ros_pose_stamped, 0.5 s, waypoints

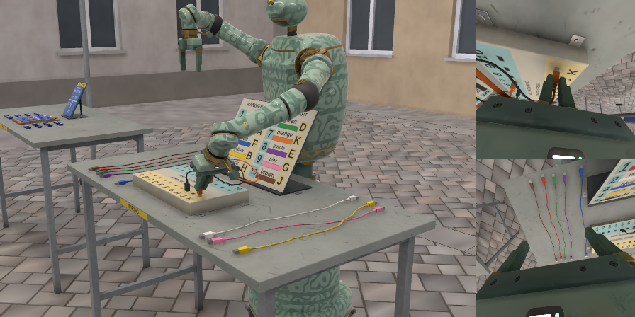R 417 -187 1234, 0 0 -100, -35 94 0, 110. L 526 458 929, 22 -52 -83, 94 34 4, 12. Base. Camera 850 1951 1395, -28 -93 -24, -96 29 -1
right_pose: {position: {x: 0.4172, y: -0.1873, z: 1.2335}, orientation: {x: -0.176, y: 0.984, z: 0.001, w: 0.003}}
right_gripper: {position: 0.1100}
left_pose: {position: {x: 0.5261, y: 0.4581, z: 0.9287}, orientation: {x: 0.554, y: 0.779, z: -0.153, w: 0.252}}
left_gripper: {position: 0.0120}
base: {forward: 0.0000, left: 0.0000, turn_left: 0.000}

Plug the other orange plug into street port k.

right_pose: {position: {x: 0.4175, y: -0.1870, z: 1.2334}, orientation: {x: -0.176, y: 0.984, z: 0.001, w: 0.002}}
left_pose: {position: {x: 0.5268, y: 0.4544, z: 0.9110}, orientation: {x: 0.554, y: 0.779, z: -0.154, w: 0.249}}
left_gripper: {position: 0.0000}
base: {forward: -0.0001, left: 0.0001, turn_left: 0.001}
